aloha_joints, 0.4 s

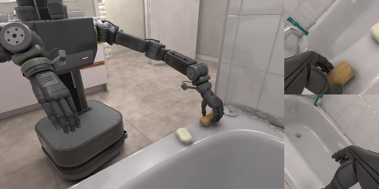R joints 104 62 -100 116 -114 69 -121, 532 -243 225, 0 0 -100, 100 0 0, 81, tips 13 -10 103, 18 89 104, 3 90 105, -11 90 102, -24 88 86. L joints 64 34 -69 55 67 -45 4, 690 258 29, 0 0 -100, -96 26 0, 32, tips 13 -17 105, 17 -62 106, 3 -61 106, -10 -61 103, -24 -57 91. Torso joints 287. Camera 925 -368 453, -63 64 -44, 73 68 -6
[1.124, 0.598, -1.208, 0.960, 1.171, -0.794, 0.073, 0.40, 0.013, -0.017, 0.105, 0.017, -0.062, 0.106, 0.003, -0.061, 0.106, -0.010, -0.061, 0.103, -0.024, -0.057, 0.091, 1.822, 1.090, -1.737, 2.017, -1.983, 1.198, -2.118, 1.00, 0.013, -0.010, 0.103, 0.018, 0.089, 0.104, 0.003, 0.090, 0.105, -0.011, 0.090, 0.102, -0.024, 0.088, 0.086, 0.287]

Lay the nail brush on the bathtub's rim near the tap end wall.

[1.128, 0.605, -1.207, 0.976, 1.169, -0.804, 0.082, 0.54, 0.013, -0.010, 0.105, 0.017, -0.068, 0.106, 0.003, -0.068, 0.106, -0.010, -0.069, 0.103, -0.023, -0.066, 0.091, 1.822, 1.090, -1.737, 2.018, -1.983, 1.199, -2.118, 1.00, 0.013, -0.010, 0.103, 0.018, 0.089, 0.104, 0.003, 0.090, 0.105, -0.011, 0.090, 0.102, -0.024, 0.088, 0.086, 0.287]
